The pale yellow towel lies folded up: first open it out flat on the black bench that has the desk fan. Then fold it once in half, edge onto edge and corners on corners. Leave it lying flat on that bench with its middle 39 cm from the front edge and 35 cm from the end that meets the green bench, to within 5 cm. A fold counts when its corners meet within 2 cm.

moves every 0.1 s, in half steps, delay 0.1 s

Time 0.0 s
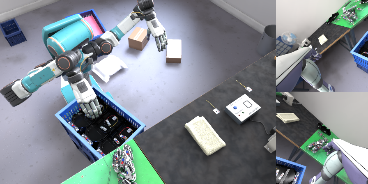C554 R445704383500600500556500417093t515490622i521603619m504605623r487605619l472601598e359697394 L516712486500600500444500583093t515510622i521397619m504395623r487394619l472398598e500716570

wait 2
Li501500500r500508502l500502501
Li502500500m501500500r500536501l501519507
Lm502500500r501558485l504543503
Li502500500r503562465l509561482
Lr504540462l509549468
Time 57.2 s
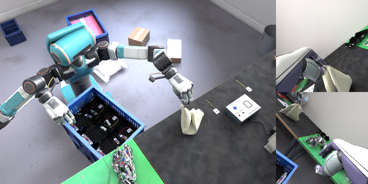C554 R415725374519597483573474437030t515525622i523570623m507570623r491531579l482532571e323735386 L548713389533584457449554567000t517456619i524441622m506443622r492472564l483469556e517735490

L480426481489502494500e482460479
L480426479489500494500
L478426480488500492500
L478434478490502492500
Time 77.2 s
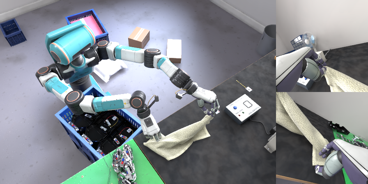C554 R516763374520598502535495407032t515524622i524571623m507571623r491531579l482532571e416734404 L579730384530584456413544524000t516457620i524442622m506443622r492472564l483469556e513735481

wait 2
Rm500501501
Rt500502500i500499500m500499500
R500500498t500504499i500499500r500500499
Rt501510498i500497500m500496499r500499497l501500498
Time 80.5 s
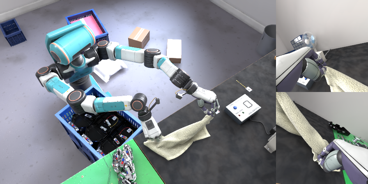C554 R517762370519598500537492407000t517549618i524556621m506552621r492529564l483531556e418734406 L579730384530584456413544524000t516457620i524442622m506443622r492472564l483469556e513735481

R503472504488492500500
R503474504488492500500t501511495
R501482504492494499500
R501488504494496499500i498490497
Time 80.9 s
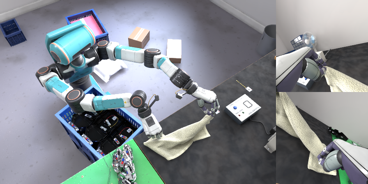C554 R518757370519598492542484411000t517549618i524556621m506551621r492529564l483531556e417731406 L579730384530584456413544524000t516457620i524442622m506443622r492472564l483469556e513735481

R500492502t501511494
Rt501511494
Rt501512494m500493497
hold
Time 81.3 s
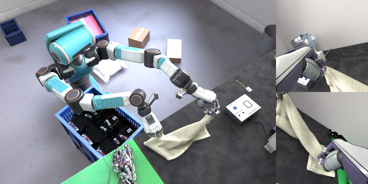C554 R518756371520598490543482411000t517549618i524555621m506551621r492529564l483531556e417731406 L579730384530584456413544524000t516457620i524442622m506443622r492472564l483469556e513735481

Rt501509496i498492497m500495498r500500498l501500499
Rt499503498i499495498m499498499l500500498
R498500502500498500500t499497500i499500500m499503500r500499501l501500501
R497500505500496502500t498485502i500509501m500513501r499501506l500500508
R497500505501496504500t498476503i502516502m500520502r499502513l500500511
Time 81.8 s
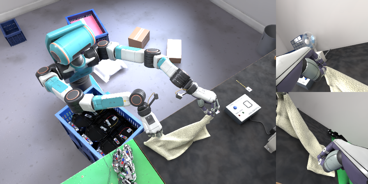C554 R518756371519598491544483412000t516545619i524557622m506554621r492528565l483531557e416731405 L579730384530584456413544524000t516457620i524442622m506443622r492472564l483469556e513735481

R497500507501494504500t498477503i500516502m500518502r499502511
R495502507501492504500i500510501
R495502507501494504500m500504500r500501503l500501502
R495502507503494504500r500501502l500501505
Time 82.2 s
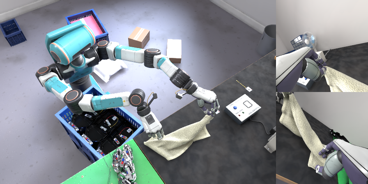C554 R517757372517598492549485414034t514523622i524573624m506572623r492531576l483531566e415731404 L579730384530584456414544524000t516457620i524442622m506443622r492472564l483469556e513735481

R496502509503492504500t501500500i499499499r500501502
R495502507501492504500
R497502507501494504500
R495502507501494504500
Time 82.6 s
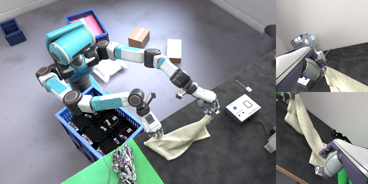C554 R516757374514599494554487417034t515523622i523572623m506573623r492532579l482532570e415732404 L579730384530584456413544524000t516457620i524442622m506443622r492472564l483469556e513735481

R495502507501494504500
R497500505503494504500
R497500505
R497500505500498500500
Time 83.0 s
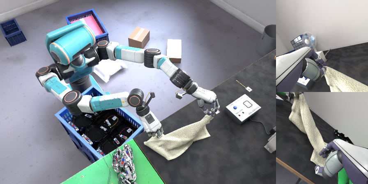C554 R515758375512599496558490419034t515523622i523572623m506573623r491532579l482532570e414732403 L579730384530584456413544524000t516457620i524442622m506443622r492472564l483469556e513735481

hold
hold
R507508495503500504500t500501500i500501500m501498499
R512518490505500505500t500502500
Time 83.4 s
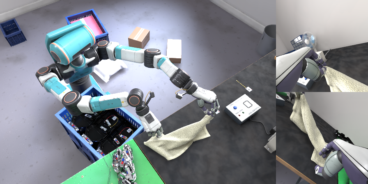C554 R516759375511599496558491419034t515523622i523572623m506572623r491532579l482532570e415732404 L579730384530584456414544524000t516457620i524442622m506443622r492472564l483469556e513735481

R509520494t501509498i500498500m500495499r500499497l500500499
R504516497t500501500i500499500m500500501r500500499l500501501
R502512500500500500500t500505499i500498500m500498500r500499499l500501500
R500510500t499496501i500500501m500503501l500501501
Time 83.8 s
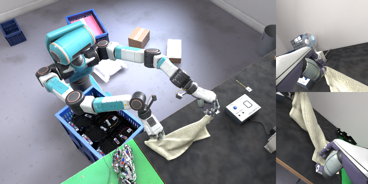C554 R517763374510600498558493419027t515527621i523571623m506569622r492531578l482532570e417734405 L579730384530584456414544524000t516457620i524442622m506443622r492472564l483469556e513735481

R500508500l500500501
Rt500496501m500504501
Rm500505501
Ri501501499
Ri501502499
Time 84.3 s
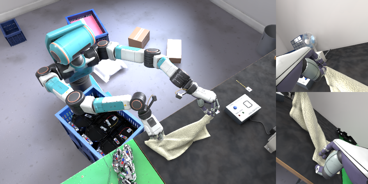C554 R517763374510599498558492419030t515524622i523570624m506569622r492531578l482532570e417735405 L579730384530584456414544524000t516457620i524442622m506443622r492472564l483469556e513735481

Rm500506502
hold
Rm500507502
Rt500502500i500500501m500501501
R500506500502498502500i500499501m500500501
